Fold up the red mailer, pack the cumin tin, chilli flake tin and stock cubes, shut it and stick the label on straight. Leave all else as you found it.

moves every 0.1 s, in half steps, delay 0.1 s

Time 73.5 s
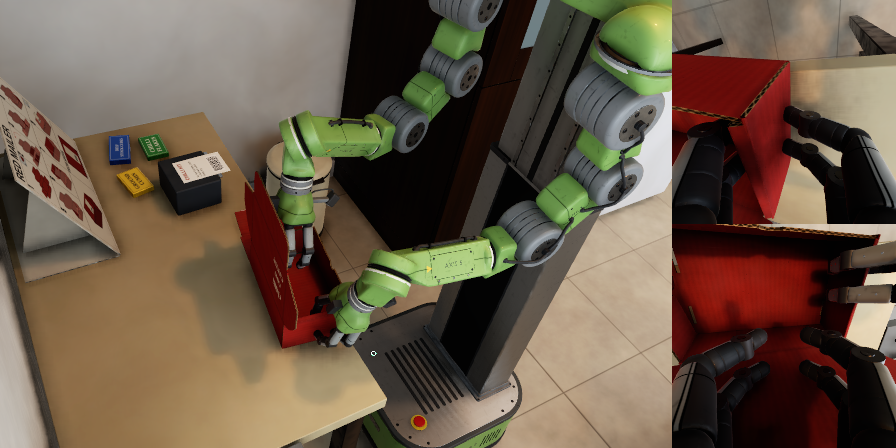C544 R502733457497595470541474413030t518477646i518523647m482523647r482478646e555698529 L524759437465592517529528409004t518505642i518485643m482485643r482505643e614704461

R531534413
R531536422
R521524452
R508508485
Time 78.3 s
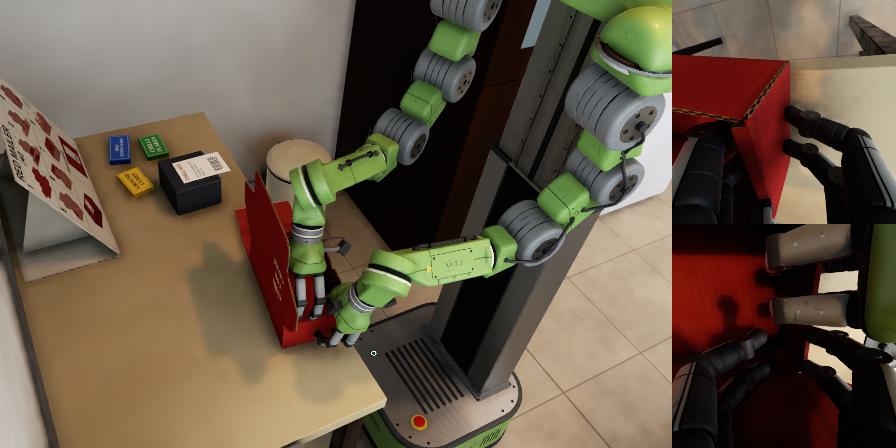C544 R509745439498593464539468414035t518477646i518528646m482524647r482478646e555700522 L524759437465592517530528409004t519505642i518486643m482485643r482505643e614703460

Ri500490501
Ri500489501
Ri500488501m500497499
Ri500486501
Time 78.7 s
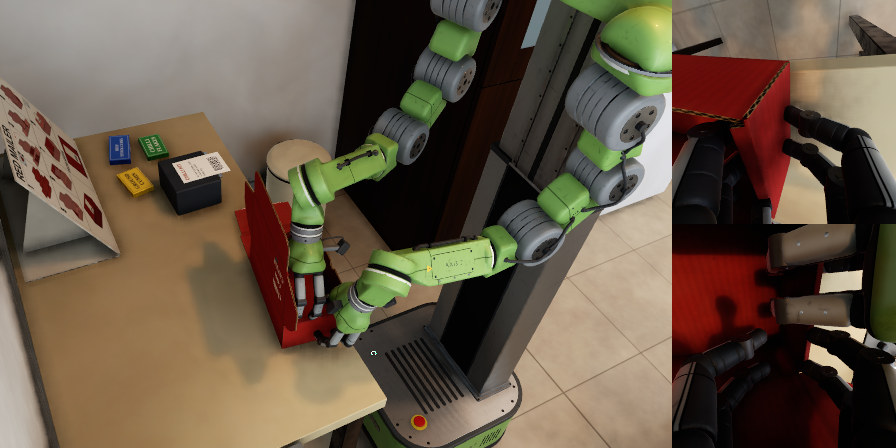C544 R509745439498593464539467414036t518477646i518529646m482525647r482478646e555700522 L524759437465592517530528409004t519505642i518486643m482485643r482505643e614703460

R501534506i500485501m500496499
R501526506i500485501 Lt500490495i500520491r500476486
R503518505i500484501m500497500
R502512504i500484500m500500501 L504510503
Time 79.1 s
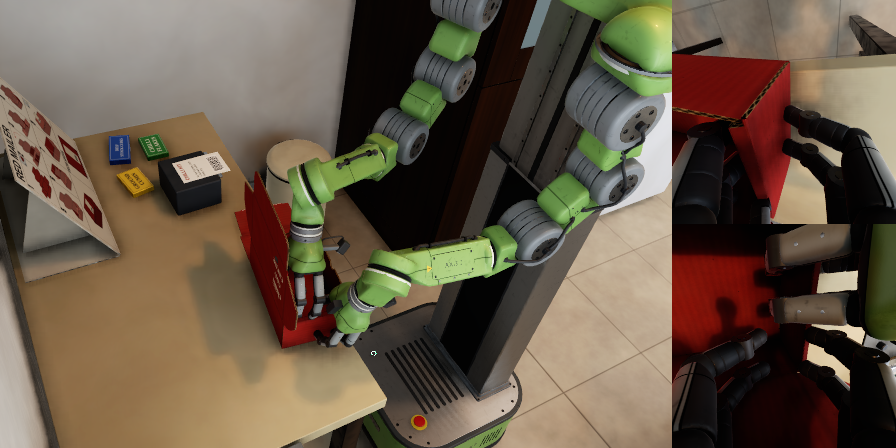C544 R509744439499593464539467414033t518477646i518527647m482522646r482478646e555700522 L523759437465592517530528409004t518505642i518485643m482485643r482505643e614703460

R502508504 L503510505t500491496i500519492m500525487r500477487
Rm500502500 L503508505
R500512504i500487497 L502508508
R499512507i500488496 L502506508
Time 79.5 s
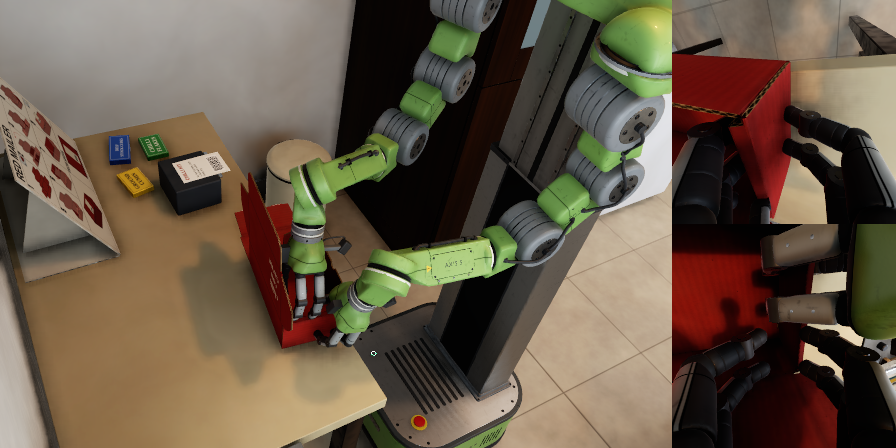C544 R509744439498594466539469413029t518477646i518522649m482522647r482478646e555700521 L523759437466592517530528409004t518506642i518486643m482485643r482505643e614703461

L500506509t500491496i500517493m500524488r500478488
L502506508m500523488r500479488
Ri500490496 Lt500492496i500516493
Ri500491497 Lm500522488
